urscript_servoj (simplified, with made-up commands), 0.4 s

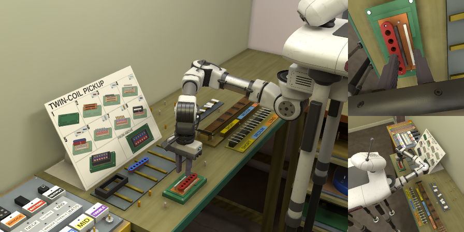R joints -2 97 -86 116 -82 90 28, 459 380 72, 0 0 -100, 100 -1 0, 26. Torso joints 663. Base. Camera -175 1440 910, 48 -75 -45, -83 -55 3
servoj([-0.0290, 1.6937, -1.5086, 2.0205, -1.4283, 1.5737, 0.4884])
rq_move(196)
set_torso([0.663])
set_base([0.000, 0.000, 0.0000])

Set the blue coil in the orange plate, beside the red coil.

servoj([0.0377, 1.6989, -1.5103, 1.8270, -1.4339, 1.5976, 0.2592])
rq_move(180)
set_base([0.000, 0.000, -0.0001])
